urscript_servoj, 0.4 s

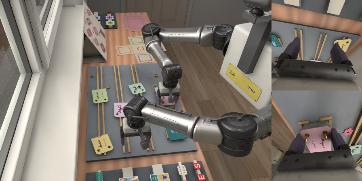R joints 76 47 -91 134 -105 89 11, 358 -165 55, 0 -1 -100, 97 -25 0, 75. L joints 96 13 -105 70 100 -79 -50, 620 43 115, 0 -1 -100, 97 -26 0, 88. Torso joints 296. Base. Camera 862 577 894, -30 -68 -66, -92 38 3
servoj([1.3181, 0.8210, -1.5843, 2.3310, -1.8337, 1.5514, 0.1946]) # right
rq_move(51) # right
servoj([1.6719, 0.2263, -1.8352, 1.2181, 1.7502, -1.3738, -0.8734]) # left
rq_move(16) # left
set_torso([0.296])
set_base([0.000, 0.000, 0.0000])

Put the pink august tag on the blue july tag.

servoj([1.3047, 0.8206, -1.5923, 2.3259, -1.8529, 1.5431, 0.1915]) # right
rq_move(67) # right
